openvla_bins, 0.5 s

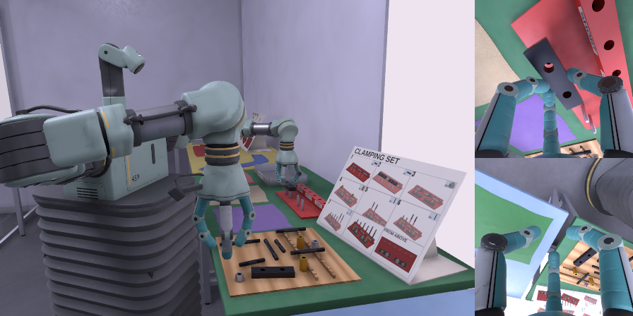R -21 153 623, 3 98 20, -9 -20 98, 40, tips 0 -29 147, 24 14 147, -24 14 147. L 209 110 1485, 2 98 20, 98 -5 16, 21, tips 0 28 148, 6 -12 142, -7 -12 142. Base. Camera 486, -3 -98 -20

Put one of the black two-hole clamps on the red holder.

128 128 128 128 128 128 72 128 128 128 128 128 128 128 128 128 129 137 131 128 128 128 11 128 128 128 129 127 128 127 128 129 128 128 128
